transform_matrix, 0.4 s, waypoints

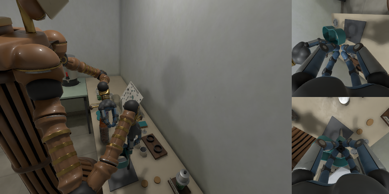R 441 -322 262, -1 0 -100, -17 -99 0, 23, tips 0 -19 178, 22 1 178, -1 23 179, -21 0 178. L 366 -154 302, 4 -74 -67, -74 43 -52, 13, tips 0 16 179, 16 0 179, 0 -16 179, -16 0 179. Base. Camera 237 -869 948, 40 77 -50, 91 -40 10
right matrix: 0.985 -0.172 -0.007 0.441 -0.172 -0.985 0.000 -0.322 -0.007 0.001 -1.000 0.262; gripper: 0.023; thumb: 0.000 -0.019 0.178; index: 0.022 0.001 0.178; middle: -0.001 0.023 0.179; ring: -0.021 0.000 0.178
left matrix: -0.675 -0.736 0.043 0.366 -0.515 0.430 -0.741 -0.154 0.528 -0.522 -0.670 0.302; gripper: 0.013; thumb: 0.000 0.016 0.179; index: 0.016 0.000 0.179; middle: 0.000 -0.016 0.179; ring: -0.016 0.000 0.179
base: 0.000 0.000 0.000

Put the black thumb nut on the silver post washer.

right matrix: 1.000 -0.002 -0.002 0.442 -0.002 -1.000 0.004 -0.322 -0.002 -0.004 -1.000 0.265; gripper: 0.026; thumb: 0.000 -0.021 0.178; index: 0.023 0.000 0.179; middle: -0.001 0.024 0.179; ring: -0.022 0.000 0.178
left matrix: -0.675 -0.736 0.043 0.367 -0.515 0.430 -0.742 -0.171 0.528 -0.523 -0.670 0.273
